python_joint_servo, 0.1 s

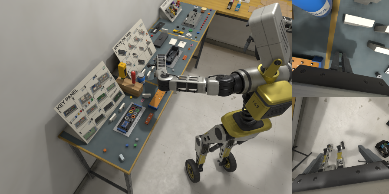R joints 114 54 -93 118 -69 98 -114, 360 -200 1132, 0 0 -100, 0 -100 0, 110. L joints 66 61 -81 79 81 -76 67, 469 400 868, 0 -1 -100, 74 -67 0, 10. Torso joints 461. Base. Camera -487 790 1960, 59 -18 -78, -27 -96 2
right.servo_j([1.996, 0.941, -1.617, 2.063, -1.207, 1.712, -1.998])
right.gripper.move(0.110)
left.servo_j([1.149, 1.060, -1.419, 1.385, 1.415, -1.321, 1.165])
left.gripper.move(0.010)
torso.move(0.461)
base.move(0.000, 0.000, 0.000)

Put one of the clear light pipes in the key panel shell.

left.servo_j([1.166, 1.072, -1.410, 1.404, 1.419, -1.346, 1.170])
left.gripper.move(0.006)
